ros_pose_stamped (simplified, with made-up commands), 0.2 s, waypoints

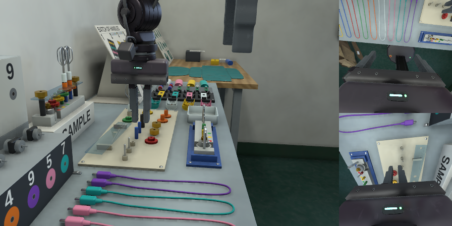R 526 -73 889, -1 0 -100, 100 -1 -1, 13. L 366 131 1064, 0 0 -100, 0 -100 0, 110. Base. Camera 416 529 1082, 8 -95 -29, -100 -9 2
right_pose: {position: {x: 0.5260, y: -0.0730, z: 0.8886}, orientation: {x: -0.709, y: -0.705, z: 0.002, w: 0.003}}
right_gripper: {position: 0.0134}
left_pose: {position: {x: 0.3665, y: 0.1314, z: 1.0637}, orientation: {x: -1.000, y: 0.000, z: 0.001, w: 0.000}}
left_gripper: {position: 0.1100}
base: {forward: 0.0000, left: 0.0000, turn_left: 0.000}

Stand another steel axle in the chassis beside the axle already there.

right_pose: {position: {x: 0.5481, y: -0.0682, z: 0.8783}, orientation: {x: -0.710, y: -0.705, z: 0.000, w: 0.001}}
left_pose: {position: {x: 0.3663, y: 0.1314, z: 1.0633}, orientation: {x: -1.000, y: 0.000, z: 0.002, w: 0.001}}
base: {forward: -0.0001, left: -0.0001, turn_left: 0.000}
